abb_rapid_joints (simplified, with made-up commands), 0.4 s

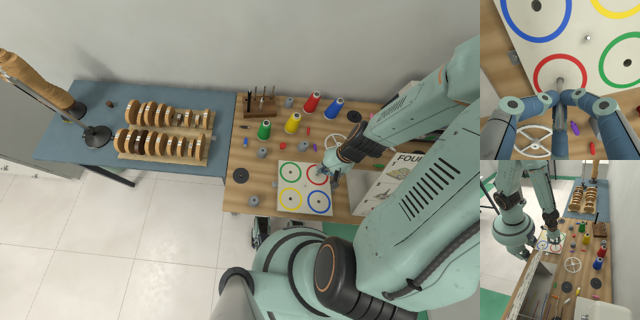R joints 14 22 140 13 10 -71, 279 -77 83, 0 0 -100, 71 70 0, 2, tips 0 -9 146, 8 4 146, -8 4 146. Torso joints 267. Base. Camera 29 216 740, 36 4 -93, 11 -99 0
MoveAbsJ [14.2,21.6,140.2,12.7,10.3,-71.3], v10, fine, tool0;
g_MoveTo 1.8;
Set_thumb [0.0,-9.1,145.6];
Set_index [7.8,4.0,145.9];
Set_middle [-7.7,4.1,145.5];
Set_torso [266.7];
Set_base [0.0,0.0,0.0];

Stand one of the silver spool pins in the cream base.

MoveAbsJ [14.1,21.5,139.9,12.0,10.7,-70.5], v10, fine, tool0;
g_MoveTo 0.0;
Set_thumb [0.0,-8.3,145.2];
Set_index [6.4,2.5,145.0];
Set_middle [-5.8,3.2,144.6];
Set_base [0.0,-0.2,0.0];
